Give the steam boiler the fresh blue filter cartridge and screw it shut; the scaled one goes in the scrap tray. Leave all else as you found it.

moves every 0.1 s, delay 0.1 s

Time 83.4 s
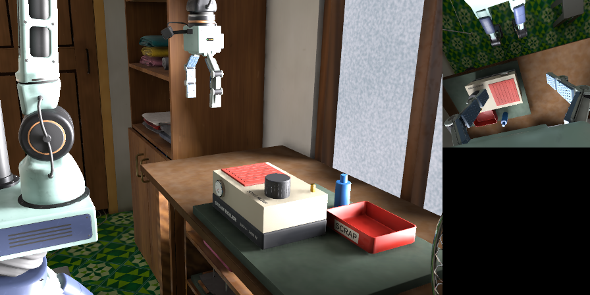C517 R487547518501600500456501590138e409466479

hold
B501498500
B503493500
B505485500
B508478500
B510472500
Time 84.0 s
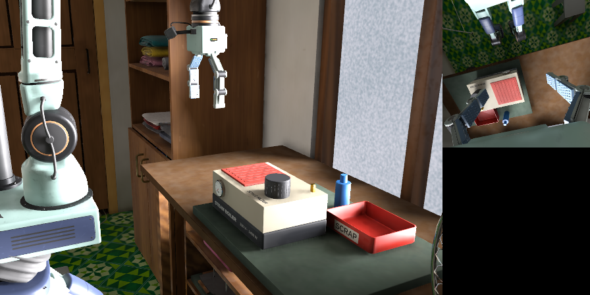C517 R492547514501600500457501590138e414466475

B512469500
B513467500
B512467501
B511469501
B510473500
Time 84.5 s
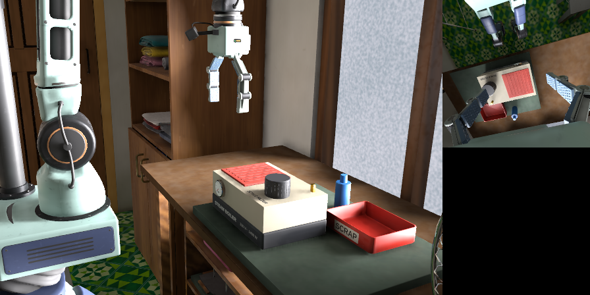C517 R504547503501600500456501590138e425466465

B509478500
B506484500
B503492500
hold
hold
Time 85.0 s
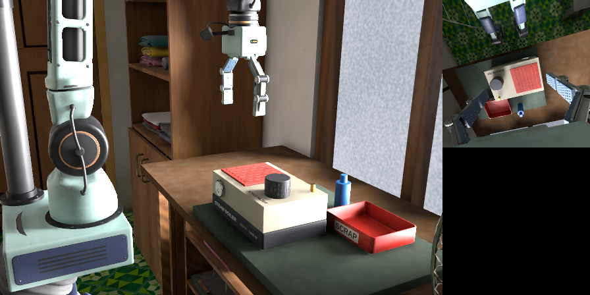C517 R511547496500600500456500590138e433466457

hold
hold
hold
R502503498500513500497
R505506495500528500490
R508509492500540500500
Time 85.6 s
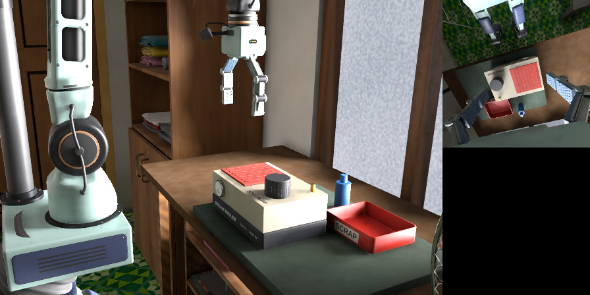C517 R511548496501600500469501595135e433466457

R510511490500548500489
R512514488500552500500
R515516487500553500487
R516518486500552501500
R516518485500552500487
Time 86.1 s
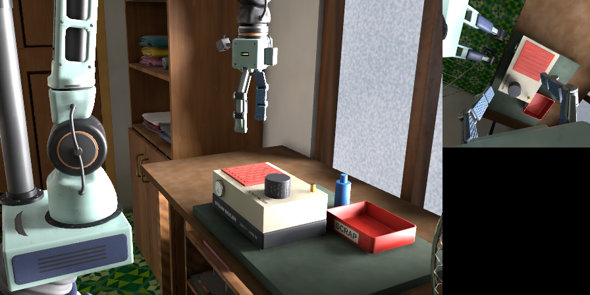C517 R518555489500600500556500583110e439467458

R515518485500553500500
R515518485500552500487
R515518486499553500500
R514516486499552500491
R512513489500552499500
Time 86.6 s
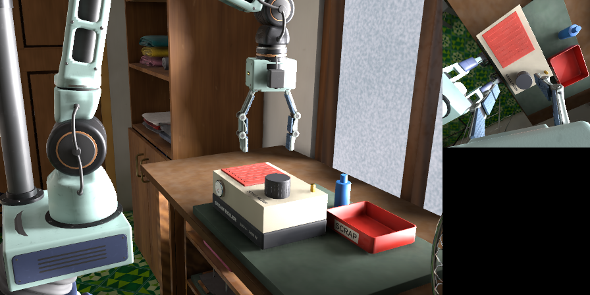C517 R525564482499600500600501508092e446468459

R510511491500551499497
R507508493499544500500
R504505496499534500500
R502503498500519499500
R501501499
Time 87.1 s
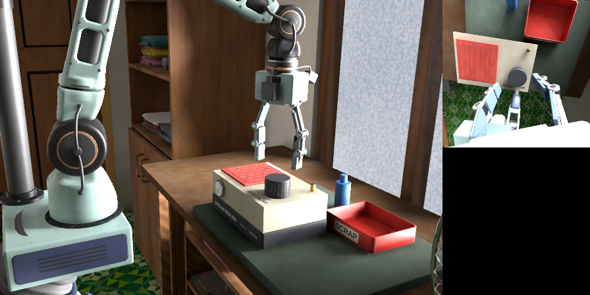C517 R530570478499600500572500431084e450469460

R500499499500501500500
R500499500
hold
hold
hold
R500506499500506500497
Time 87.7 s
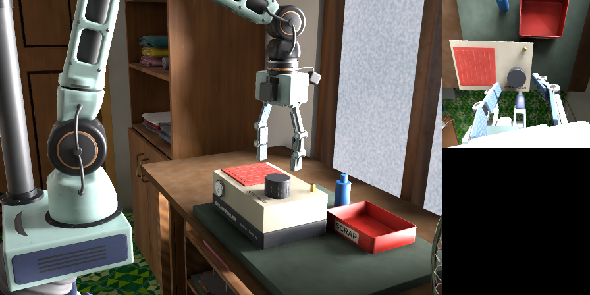C517 R530570477500600500567500426084e450468460

R500512499500512500493
R500517499500518500500
R500519499500522500494
R500515499500518500500
R500510500500512500500
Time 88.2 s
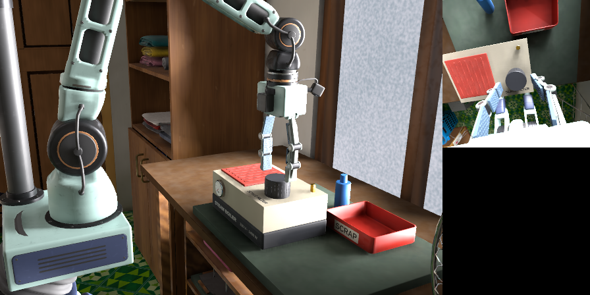C517 R530577477500600500547500412073e453469461

R500508500500510500500
R499508500500510500500e503501506
R500508500500509500500e501502515
R500508500499510500497e499503524
R500508500499512500500e499505529
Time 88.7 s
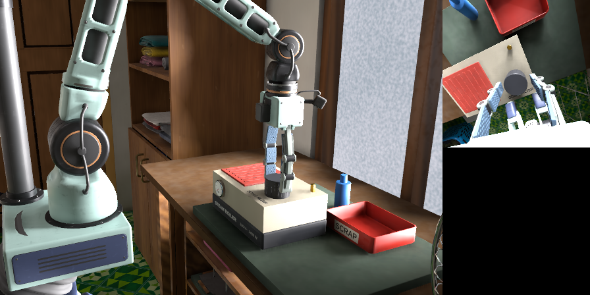C517 R530582477500600501526501404073e454470467

R500506500499510500460e498504524
R500502499500505500460e499502512
R500500499500501500460
R500500498500500500460
R500500499500500500490
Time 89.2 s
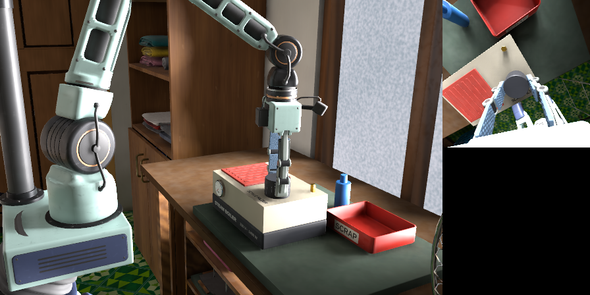C517 R530584477500600500515500401055e454471474

R500500499500500500490
R500500499500500500490
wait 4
R500500499500492500500
R500500499500483500500
R500500499500473499500
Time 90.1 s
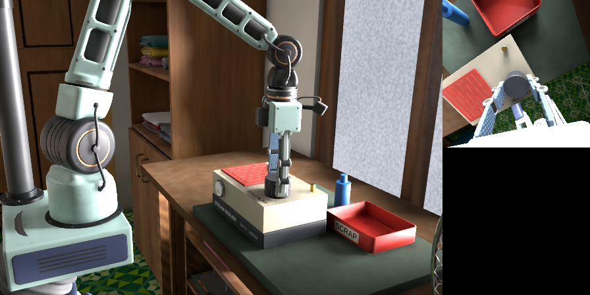C517 R530584477500600500519500402055e454471474

R500500500500465499500
R500500500500455500500
R500500500500448500500
R499500501500446500500
R499500501500445500500
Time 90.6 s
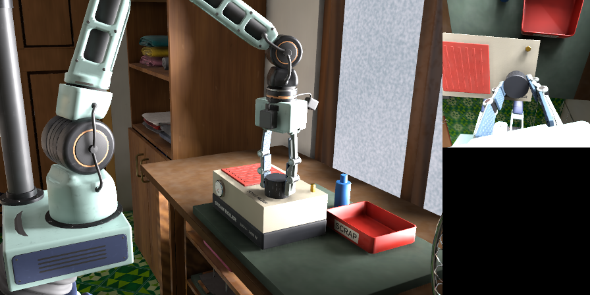C517 R530584477500600500584500445055e454471470

R499500501500445500500
R499500500501445500500
R499500500501446500500
R499500500500445500500
R498500500500445500500
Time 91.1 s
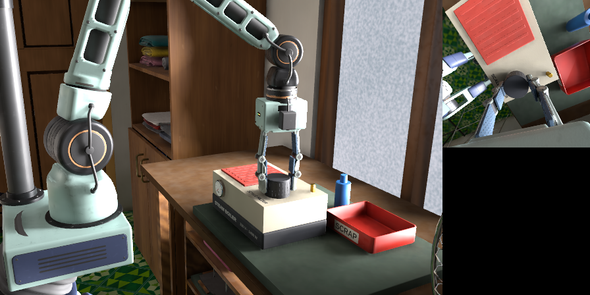C517 R530584477500600500594500533055e455470468

R498500500501445500500
R498500500501445500500
R498500500501446500500
R498500500501446500500
R498500500501445500500
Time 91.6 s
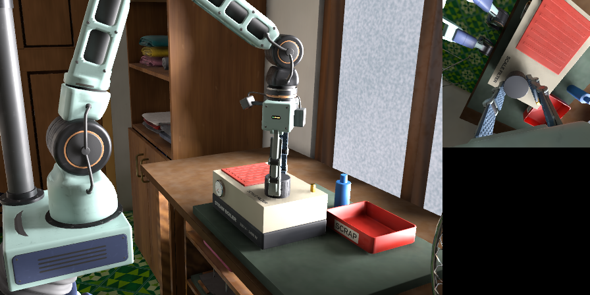C517 R530584477500600499511501599055e455470465

R498500499501445500500
R498500499501446500500
R498500499501445501500
R499500499501445501500
R499500499501446501500
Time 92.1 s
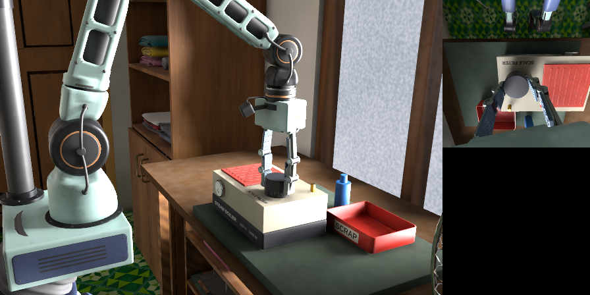C517 R530584477501600500428501569055e455470463

R499500499500445501500
R499500499500445501500
R499500499500445501500
R499500499500446501500
R500500500500446500500
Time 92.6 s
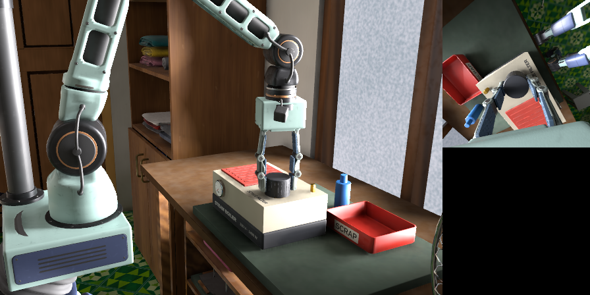C517 R530583477501600500403501474055e455470461

R500500500500445500500
R500500500500445500500
R500500500500446500500
R500500500500448500500
R500500500500463500500
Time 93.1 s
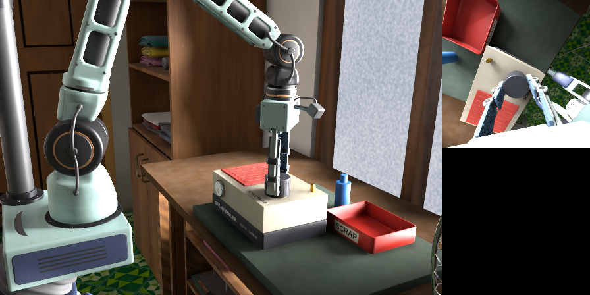C517 R530583477500600500480500402055e456470459

R500500500500479500500
R499500500500488500500
R499501500500489500500e503501491
R499501501500489501500e506502480
R499501501501489501500e508503474
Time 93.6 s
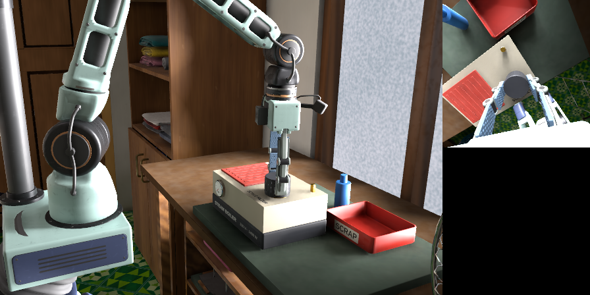C517 R530583477500600500514500401055e456470457

R499500501501490500500e507503475
R499500501501494500500
hold
hold
R500500500500500500500
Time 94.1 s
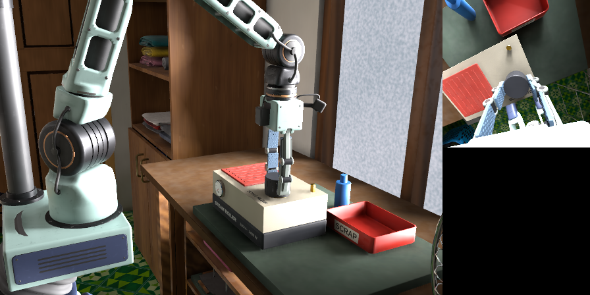C517 R530583477500600500528499404055e459471448

hold
hold
hold
R500500500500500500512
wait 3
R500500500500502500500
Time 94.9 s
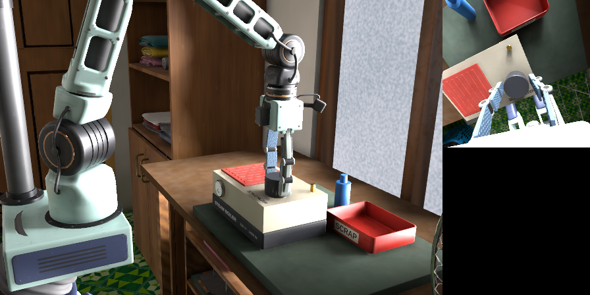C517 R530583477500600499528499404067e459471448

R500500500501517500500
R499500501500535500500
R499500501500548501500
R500500501500556501500
R501500500500559500500
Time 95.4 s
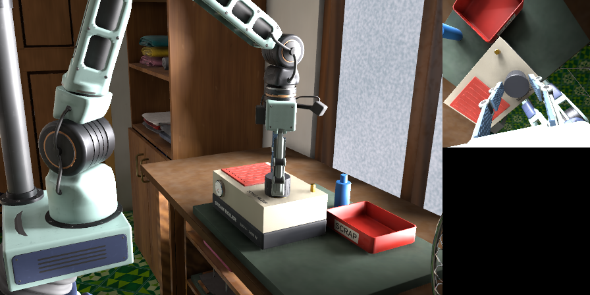C517 R530583477500600500483500401067e458471450

R500500500499560500500
R499500500499560501500
R500500500500560501500
R500500500500560500500
R500500500499560500500
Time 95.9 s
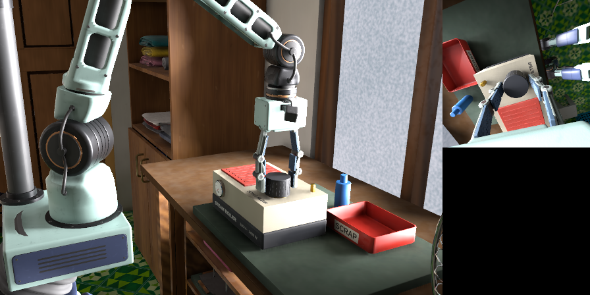C517 R530583477500600500402500483067e457470454

R500500500499559500500
R500500500500560500500
R500500500500560501500
R500500500500560501500
R500500500500559500500
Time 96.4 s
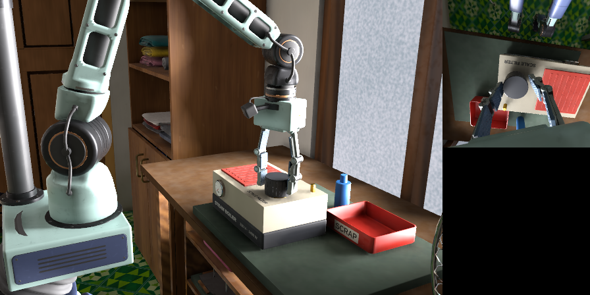C517 R530583477500600500441500581067e457470457

R500500500499560500500
R500500500499561501500
R500500500500560501500
R500500500500559500500
R500500500500560500500e499500500
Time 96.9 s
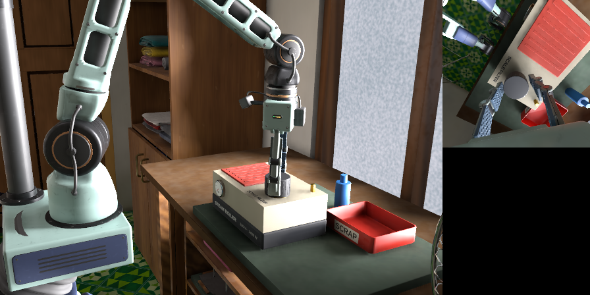C517 R530583477500600500537500593067e456470459

R500500500499560500500
R500500499499560500500
R500500500500560500500
R500500500500560500500
R500500500500560500500
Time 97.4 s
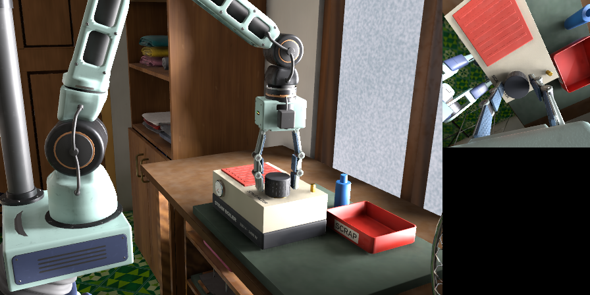C517 R530583477500600500600500508067e456470460

R500500500500559500500
R500500500500560501500
R500500500500558501500
R500500500499542500500
R500500500499522500500
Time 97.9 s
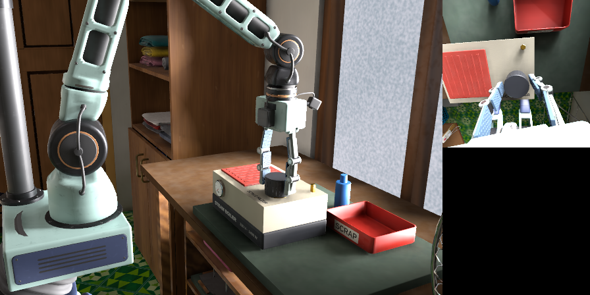C517 R530583477500600501544501410067e455470463

R500500500500512500500e499500507
R500501499500511500500e498501516
R499501500500511500500e496502523
R500500500500510500500e496503525
R501499500499508500460e496503520
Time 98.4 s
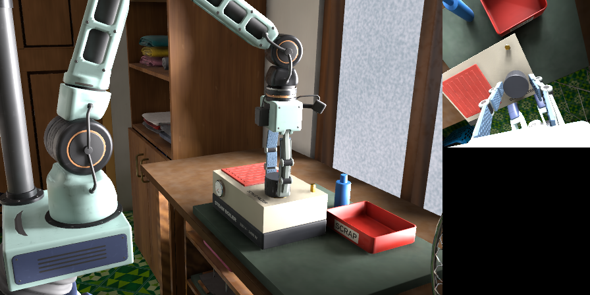C517 R530584477500600501521501402067e454471471

R501499500499504500460
R500500499500501500460
R500500499500500500460
R500500500500500500490
R500500500500500500490
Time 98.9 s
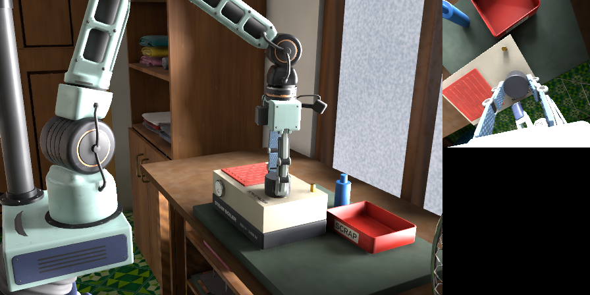C517 R530583477500600500516500401055e453471473

R500500500500500500490
hold
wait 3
R500500500500484500500
R500499500500466500500
R500499500500454500500
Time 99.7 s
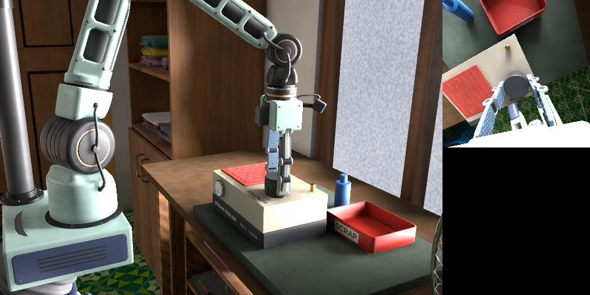C517 R530583477500600500532500405055e453471473

R500498501501448500500
R499498501501445500500
R499497501501445500500
R499497501501445500500
R499497501501444500500
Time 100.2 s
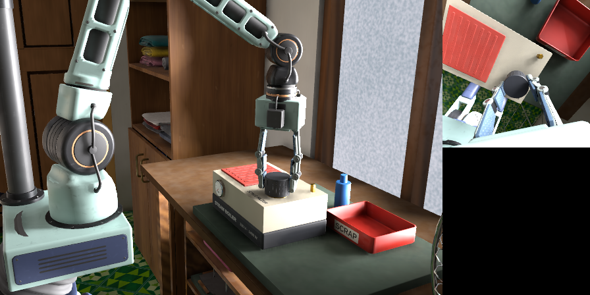C517 R530583477500600500599500483055e454471469

R499497501501443500500
R498497501501445500500
R498497501501444500500
R498497501501444500500
R498497501501444500500
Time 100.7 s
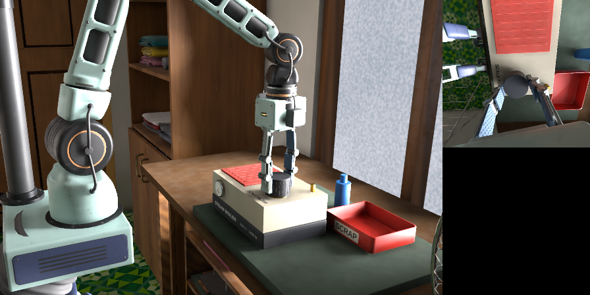C517 R530583477500600500572500570055e454470467

R498497500501444500500
R498497500501445500500
R498497500501444501500
R498497500501445501500
R498497499501444500500
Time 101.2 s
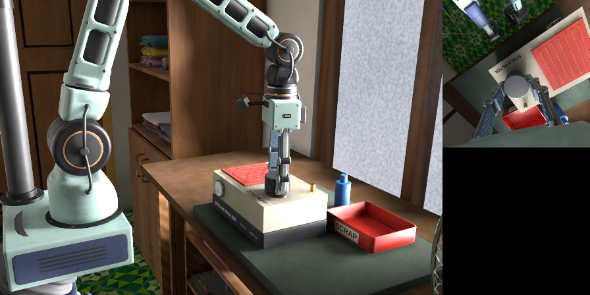C517 R530583477500600500467500594055e455470464

R498497499501444500500
R498497499500445501500
R498498499500445501500
R499498498500444500500
R499498498500444500500
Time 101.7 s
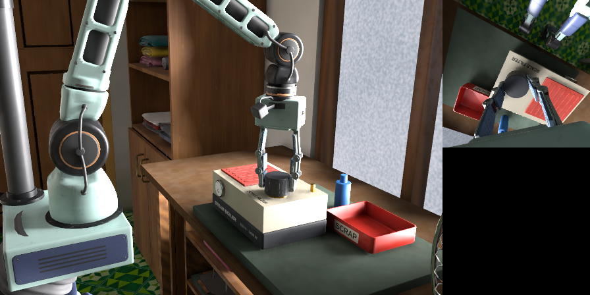C517 R530583477501600500402501519055e455470462

R499498498500444500500
R499498498500445500500
R500498499500445500500
R500497499500444500500
R500497499500444500500
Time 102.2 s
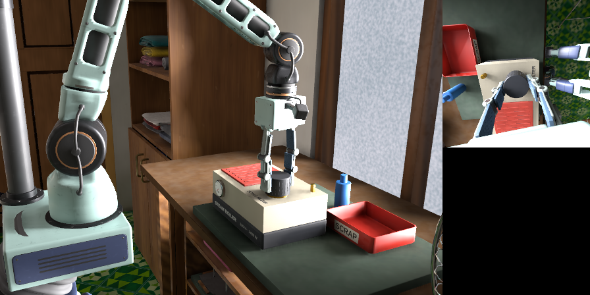C517 R530583477500600500434500425055e455470460

R500497499501445500500
R500498499501448500500
R500498499500463500500
R500498500500480500500
R500498500501489500500
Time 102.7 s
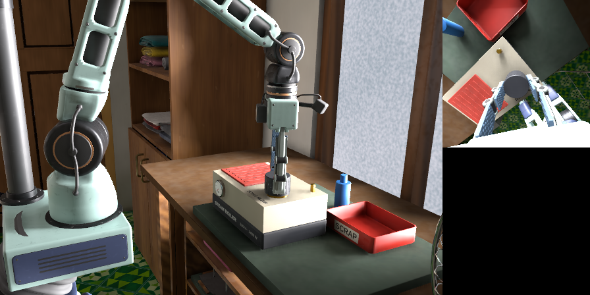C517 R530582477500600500504500400055e456470459

R500498500501491500500e501500495
R500500500500491500500e503500486
R500501500500490500500e506502479
R500500500500491500500e506502477
R500499500501491500500e506503477
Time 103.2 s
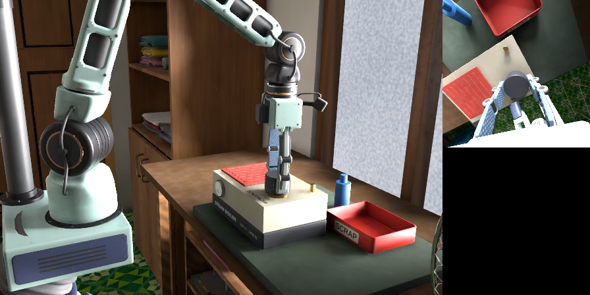C517 R530582477500600500521500402055e457470454

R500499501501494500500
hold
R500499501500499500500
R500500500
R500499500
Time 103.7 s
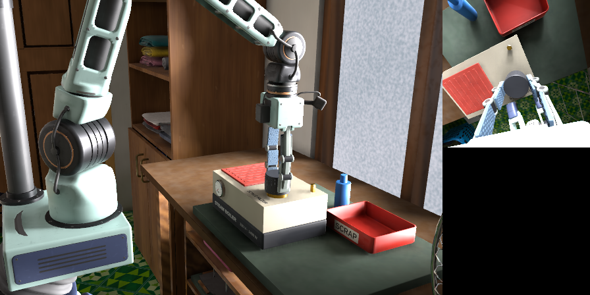C517 R530582477500600500528500404055e458471448

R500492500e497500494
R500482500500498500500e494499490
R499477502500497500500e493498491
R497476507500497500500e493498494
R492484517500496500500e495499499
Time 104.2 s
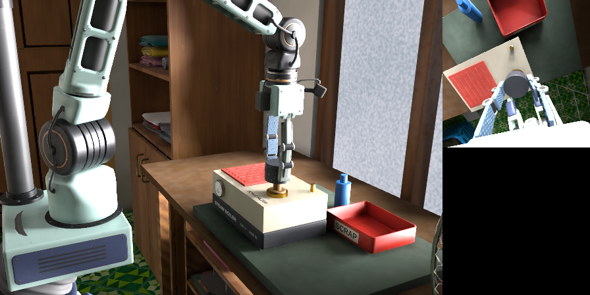C517 R530573478500600500531500405056e455470445

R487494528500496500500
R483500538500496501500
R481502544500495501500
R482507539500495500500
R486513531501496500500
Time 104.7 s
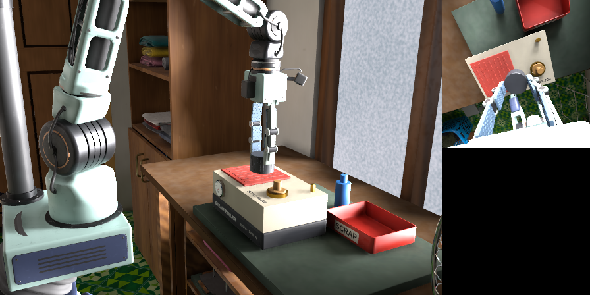C517 R522572496500600499538500408055e456470448

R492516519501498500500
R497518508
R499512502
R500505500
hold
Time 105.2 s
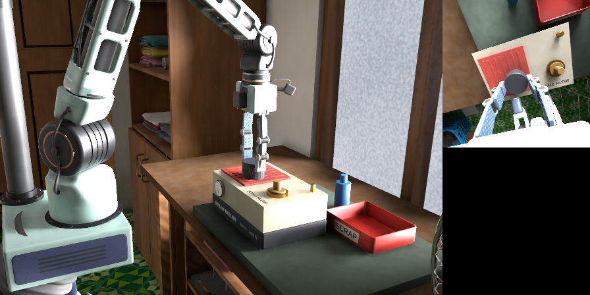C517 R519579503500600500541500409055e461472449

hold
R500501500500500500510
R500500500500500500515
hold
hold
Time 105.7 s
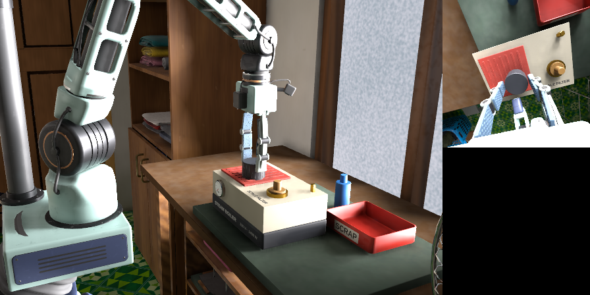C517 R519579503500600500541501409067e461472449

hold
R500498500
R500490500500503500500
R501482498500507500495
R504482490500510500500
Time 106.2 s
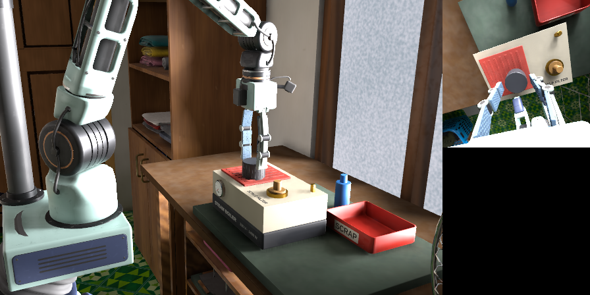C517 R519575502500600500536500407070e458471450

R509488481500511500484
R515495468500513500500
R518499459500516500485
R519502457499516500500
R518506460499515500489
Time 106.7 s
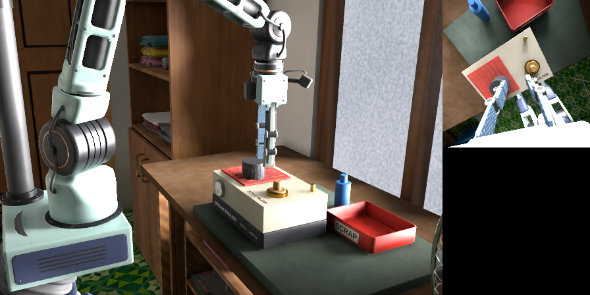C517 R526572487500600501514501401044e454470448

R512515472500510500500
R506522485500505500496
R502524495
R500520500
R500511500
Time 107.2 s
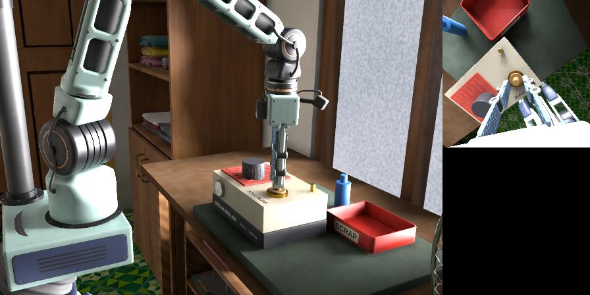C517 R530582477500600501501501400034e459472444

R499504500
hold
R500500501500500500466
hold
hold
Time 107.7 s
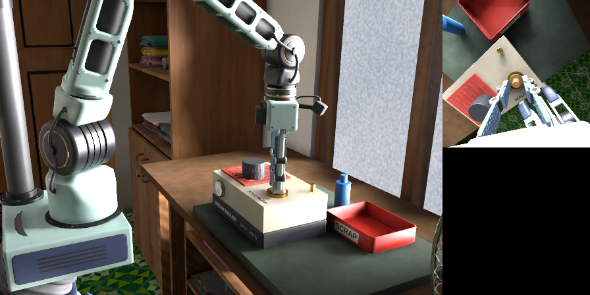C517 R530583477500600500501500400025e460472443

hold
hold
hold
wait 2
R500494500
R500488500
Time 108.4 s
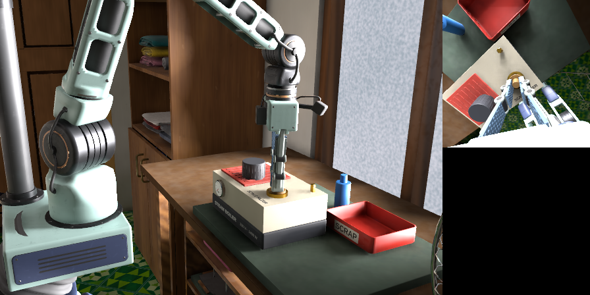C517 R530583477500600500501500400017e460472443

R500479500500501500500
R500472500
R501466500
R501459500500501499500
R503458500
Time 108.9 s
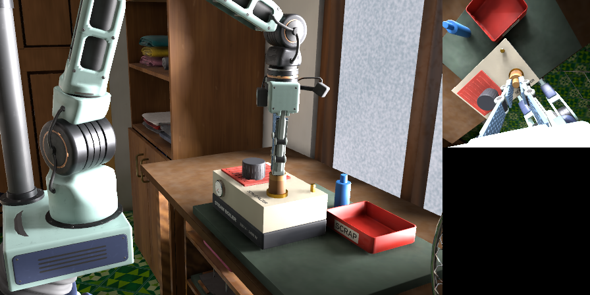C517 R530570477500600500500500400017e453470447

R507463500
R520478501500501500500
R534497501
R545504502500501501500
R550503503e553526486
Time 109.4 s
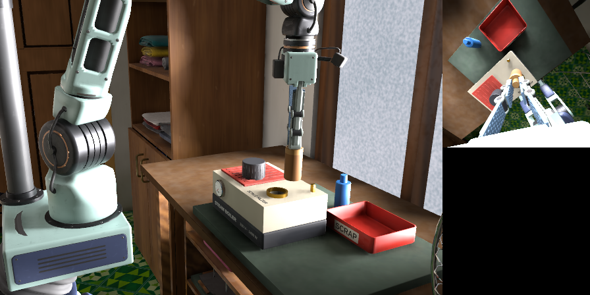C517 R541560477500600500499500400017e459471445

R552501503500501499500
R554501502500502499500
R553500503
R552502503500501499500
R547508502
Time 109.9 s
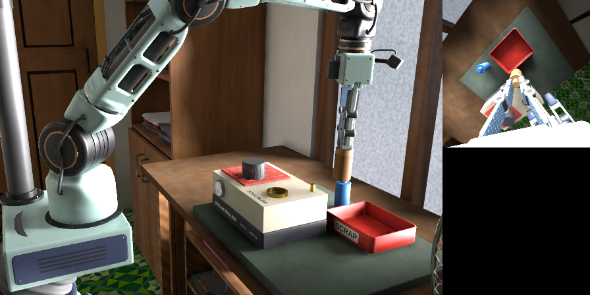C517 R572560479499600500496500400017e492492445

R540517502500501499500
R525529501
R512538500
R503533500
R500524500
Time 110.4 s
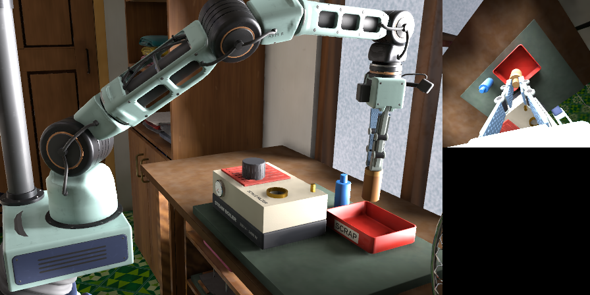C517 R583574479499600500495500400017e502503448

R500512500
hold
R500499500
hold
R500501500
R500508500
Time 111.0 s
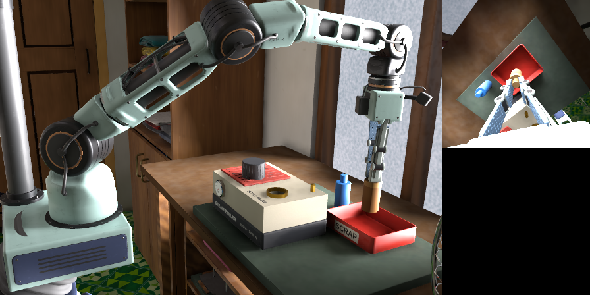C517 R584579479500600500495500400017e502504447

R500516500
R499522500
R499524500
R500521500
R500516500
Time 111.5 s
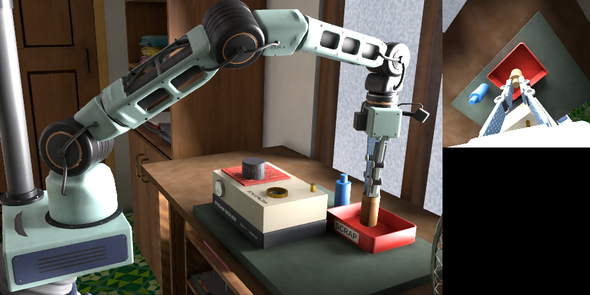C517 R583590479500600500495500400017e504506446

R500510500
R500506500
R500503500
hold
hold
R500502500500500500510
